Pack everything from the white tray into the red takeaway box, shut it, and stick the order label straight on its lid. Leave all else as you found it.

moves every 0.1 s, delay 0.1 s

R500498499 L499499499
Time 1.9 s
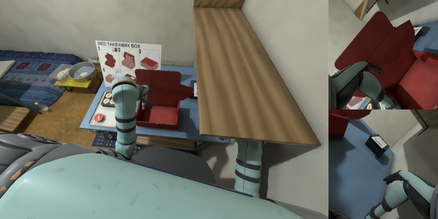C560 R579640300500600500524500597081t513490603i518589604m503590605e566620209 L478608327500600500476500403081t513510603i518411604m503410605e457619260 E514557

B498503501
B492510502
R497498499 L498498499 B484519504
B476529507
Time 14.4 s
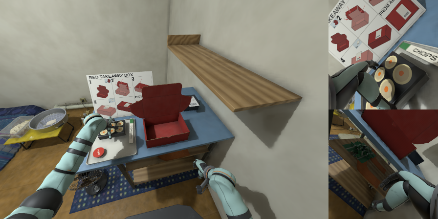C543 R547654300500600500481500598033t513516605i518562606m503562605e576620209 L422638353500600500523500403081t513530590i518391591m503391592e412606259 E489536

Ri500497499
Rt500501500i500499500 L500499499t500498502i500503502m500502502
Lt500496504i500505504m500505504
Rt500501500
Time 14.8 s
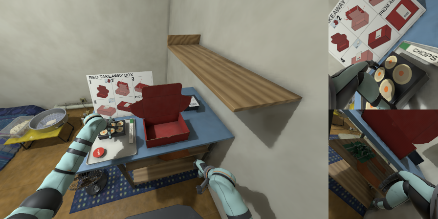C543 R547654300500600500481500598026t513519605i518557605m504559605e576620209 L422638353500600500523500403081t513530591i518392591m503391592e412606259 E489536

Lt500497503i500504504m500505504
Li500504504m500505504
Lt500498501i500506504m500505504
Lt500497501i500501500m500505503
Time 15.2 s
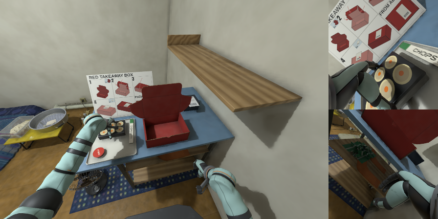C543 R547654300500600500481500598026t513520605i518558606m504558605e576620209 L422638353500600500523500403081t513525595i518397596m503398598e412606259 E489536

Lt500497502m500505503
Lt500497502m500505503
Lt500500499i500503502m500501500
Lt500496502i500508504m500503500
Lt500490505i500511505m500505501
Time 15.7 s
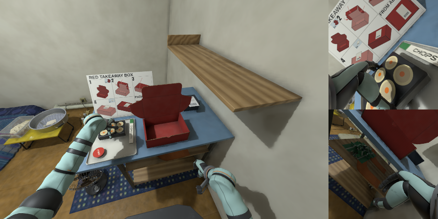C543 R547654300500600500481500598026t513520605i518558606m504558605e576620209 L422638353500600500523500403081t513522596i518398596m503402601e412606259 E489536

Lt500488505i500510504m500506501
Lt501486505i500510504m500507502
R500498499500500501500 Lt501487505m500507502
R501491501500501505500e510499504 Lm500508502
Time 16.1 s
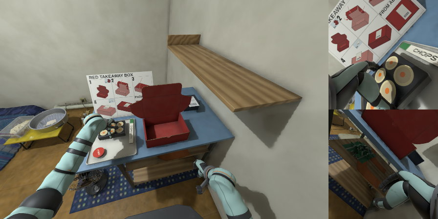C543 R547654300500600500481500598026t513520605i518558606m504558605e576620209 L422638353500600500523500403081t513519598i518403599m503404601e412606259 E489536

R502482503500502510500e519498508 L500498499
R503476505500504514500e517498508 L501492499
R503472506499504517500 L501484497
R503470506500504518500 L502473493
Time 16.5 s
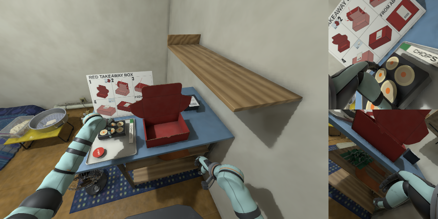C543 R548648301486599500485498599026t513520605i518558606m504558605e582619211 L422637353500600500523500403081t514519599i518403599m503404601e412606259 E489536

R504470506500505518500 L503465488
R504470506499505518500 L506461483
R503470506500504518500 L511462480t498489504
R502470506500504518500 L520469475499499500500
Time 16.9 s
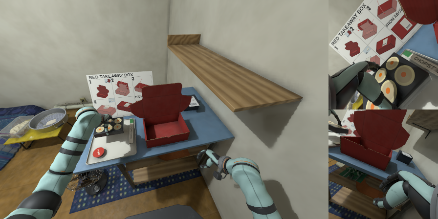C543 R548633305457590501493496600026t513520605i518558606m503558605e588619214 L424622347500600501523501403081t514519599i518403599m503404601e412606258 E489536

R503471506500505518500 L530478470
R503471507500505518500e505499506 L539486468e521513494
R503471509500504518500e504500509 L545490472
R504471518500504518500e505502519 L550494484e526505505
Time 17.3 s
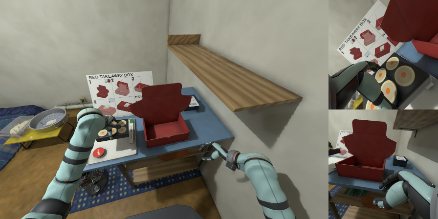C543 R548620309434575504501496600026t513520605i518558606m503558605e592618217 L438614335500600500524501403081t513519599i518403599m503404601e418611256 E489536

R504472529500504517500e506504530 L554496498e517494517
R504478540500503513500e505504541 L555496507e510484526
R505483547500503510500e503502547 L554497511e508478530
R505485549500503508500e501500549 L552497513e509474532
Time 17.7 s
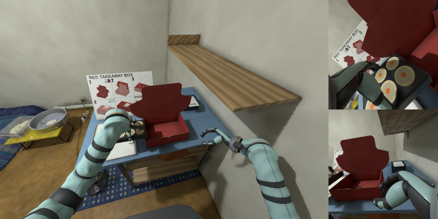C543 R550609324419558507507498600026t513520605i518558606m504558605e594618230 L462613335499600500524500403081t513519599i518403599m503404601e426609262 E489536

R504486550500502506500e499497550 L551496513e511470533
R504486550501502505500e496494549 L549496514t500490503i499508503m501508502e513465533
R505487550501502505500e493492547 L547497516e520467529
R504488550500502505500e492490546 L545497516e530474522
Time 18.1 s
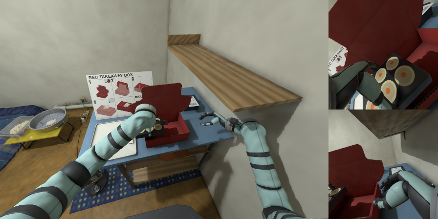C543 R552603343414550508509499600026t513520605i518558606m504558605e594617251 L482613340499600499524500403081t513519599i518403599m503404601e431596276 E489536

R503488548500503504500e490489543 L543497516e535478516
R503490539501503503500 L537497514501500499500e533481511
R502492528501502503500 L528497510e526484507
R500495514 L515496504
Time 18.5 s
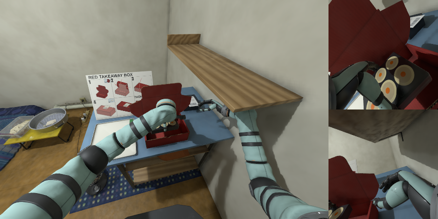C543 R553598366410542510511500599026t513520605i518558606m504558605e591612269 L502613348499600499524499403081t514518599i518403599m504404602e446586283 E489536

hold
hold
hold
L500498499
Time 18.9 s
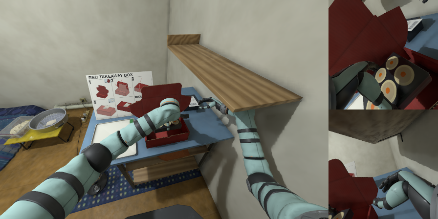C543 R554598368410542511512500599026t513520605i518558606m504558605e590611273 L504612349500600500524500403081t514518599i518403599m504404602e449584285 E489536

hold
hold
hold
Lt498492503i499509504m500509502
hold
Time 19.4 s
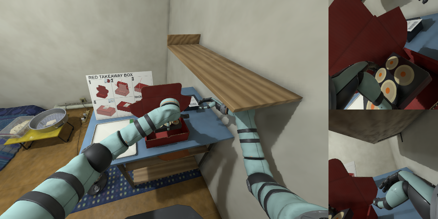C543 R554598368410542511512500599026t513520605i518558606m504558605e590611273 L504613349500600500524500403081t514518599i518403599m504404602e449584284 E489536

hold
hold
L498506502
L496516505
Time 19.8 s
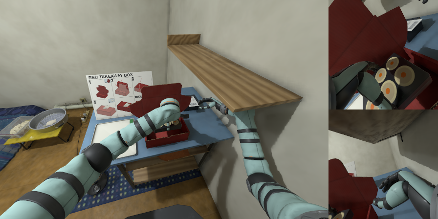C543 R554598368410542511512500599026t513520605i518558606m503558605e590611273 L504613349500600500524500403081t513519599i518403599m503405602e449584284 E489536

L497522504
L498525501
L499527498
L499527498
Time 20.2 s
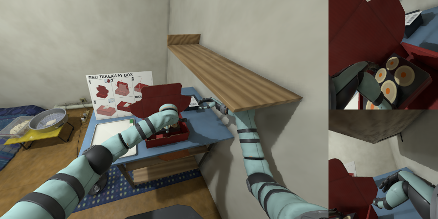C543 R554598368410542511512500599026t513520605i518558606m504558605e590611273 L503623352500600500524500403081t513519599i518403599m503405602e449586283 E489536

L499524498
L499520498
L499514499
L499510499
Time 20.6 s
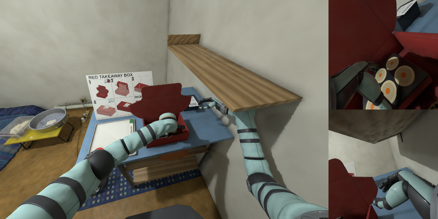C543 R554598368410542511512500599026t513520605i518558606m504558605e590611273 L503635351500600500524500403081t513519599i518403599m503405602e450589281 E489536

hold
L499499498
hold
R499499499 Lt500492503i500508503m500509502
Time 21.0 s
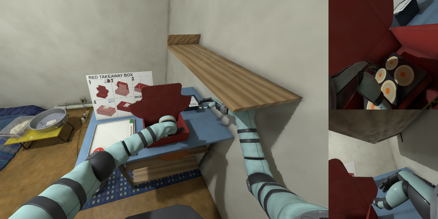C543 R554598368410542511512500599026t513520605i518558606m504558605e590611273 L503638351500600500524500403081t513519599i517403599m504405602e450590281 E489536

L500499499t501494503i500506503m500507502
L500498499t500498501i500502501m500502501
L499497498t499500500i500499500m500499500
L499497498t498500499i500499499m500499499
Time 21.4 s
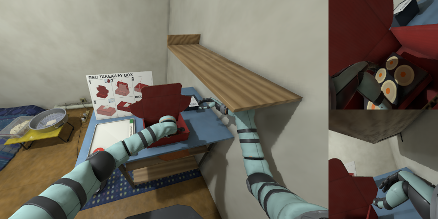C543 R554598368410542511512500599026t513520605i518558606m504558605e590611273 L504638352500600500524500403081t513520598i518402599m503404602e451590281 E489536

L499495499t500502499i500499499m500498498e500495503
L499486499t503503498i500499498m500498498e498493505
L499476499t500505497i500496497m500494495
L499470499500501500500i500497498
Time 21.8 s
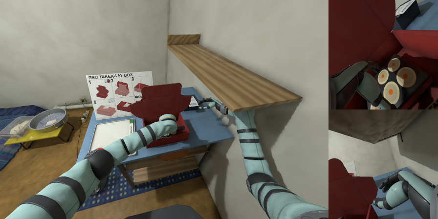C543 R554598368410542511512500599026t513520605i518558606m504558605e590611273 L503634351500600500524500403081t514522597i518400597m503401600e450589282 E489536

L499466499500502500500t498501498
L497465497500502500500
L492467494500503500500t500499500
L478475488500506500500e473502500
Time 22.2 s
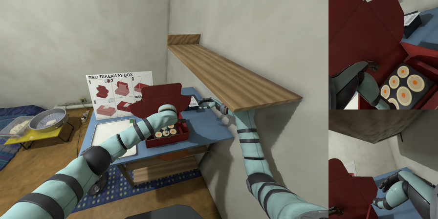C543 R554598368410542511512500599026t513520605i518558606m503558605e590611273 L503621351500600500522500402081t512525594i518397596m503397596e448586283 E489536

L464485481500510500500e457509494
L456493477499511500500e450513488
L454498475499511500500
L454500475499512500500
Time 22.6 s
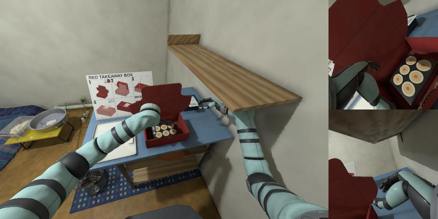C543 R554598368410542511512500599026t513520605i518558606m504558605e590611273 L487614343500600501507501400081t513524595i518397596m503396596e431590281 E489536

L454499475499512500500
L454500475499512501500
L453500475499512501500
L452502476499512500500
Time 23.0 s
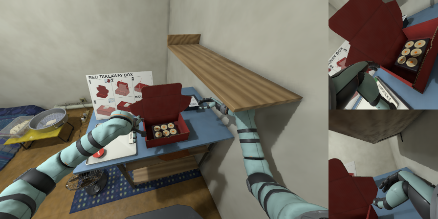C543 R554598368410542511512500599026t513520605i518558606m503558605e590611273 L467614332500600501488501401081t513524595i518397596m503396596e408593270 E489536

L452505478499511500500
L452509481499510500500
L452512484499509500500
L452514486499508500500
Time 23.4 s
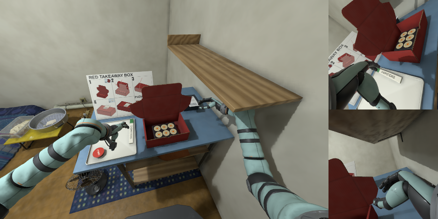C543 R554598368410542511512500599026t513520605i518558606m504558605e590611273 L447617324500600500472500404081t513524595i518397596m503396596e390591253 E489536

L453515487499507500500
L454516488500507500500
L456515488500507500500
L464512490500506500500
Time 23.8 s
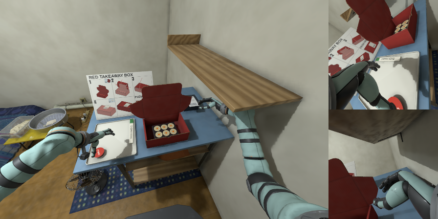C543 R554598369410542511512500599026t513520605i518558606m504558605e590611273 L428623319500600500462500407081t513524595i518397596m503396596e379587236 E489536

L474508493500504500500e495497485
L486504496
hold
L500498499500500501500
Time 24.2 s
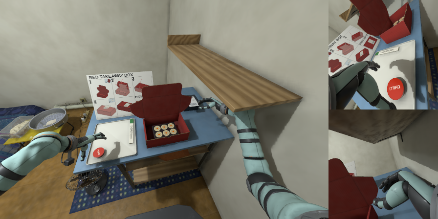C543 R554598369410542511512500599026t513520605i518558606m504558605e590611273 L416628316501600500456500410081t513524595i518397596m503396596e376585229 E489536

hold
L501499499i500502502m500502502
L501501499t500495504i500508506m500508506
L500503499t500491506i500512508m500511508
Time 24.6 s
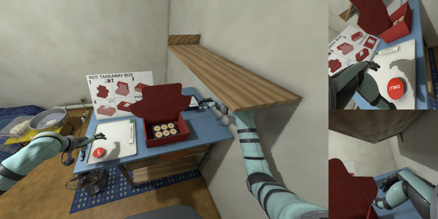C543 R554598369410542511512500599026t513520605i518558606m504558605e590611273 L416628316500600500456500410081t513524595i518398596m503397597e375585229 E489536

L500504499t500491505i500514507m500512506
L500503499t500493504i500516505m500513504
L500503499t500495503m500513501
L500504499t500495503m500507501
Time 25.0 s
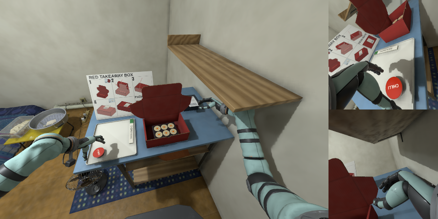C543 R554598369410542511512500599026t513520605i518558606m504558605e590611273 L416630316500600500456500410081t513515601i518414605m503411605e376586228 E489536

L500504499t500492503i500502500m500505500
L500504499t500491502i500499500m500501500
L500504499t500496501i500502500m500502500
L500503499t500497500i500501500m500501500
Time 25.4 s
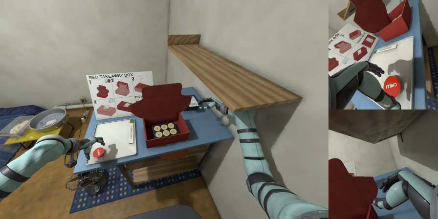C543 R554598369410542511512500599026t513520605i518558606m503558605e590611273 L416633316500600500456500410074t513505605i518419606m503419605e376587228 E489536

L500503499t500498500i500501500
L500504499t500490501i500504500m500503500
L500504499t500499500i500499500m500501500
L500504499t500494501i500503500m500502500
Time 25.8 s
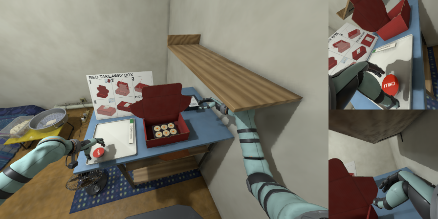C543 R554598369410542511512500599026t513520605i518558606m504558605e590611273 L416635316500600500456500410065t513500605i517422606m504421605e377588228 E489536

L500503499t500502499i500498499m500498500
L500503499
L500503499i500497500
L500503499
